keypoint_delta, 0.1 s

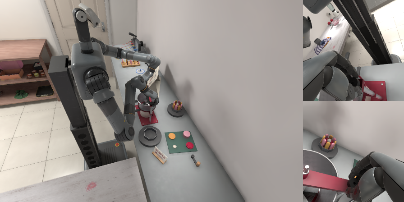R 65 782 819, 0 100 0, 100 0 -6, 18, tips 17 30 123, 25 64 124, 6 66 125, -14 60 121. L 0 781 1019, 0 100 2, 62 -1 79, 18, tips 18 -30 123, 25 -64 124, 6 -65 124, -14 -60 121. Base. Camera 1023, 6 68 73, 100 -8 0

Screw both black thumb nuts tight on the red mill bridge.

R500499500507500507497500497t501499500i500501500m500501500r500500500 L503500500500500494497500509t499500500i500499500m500499500r500499500 B500500500
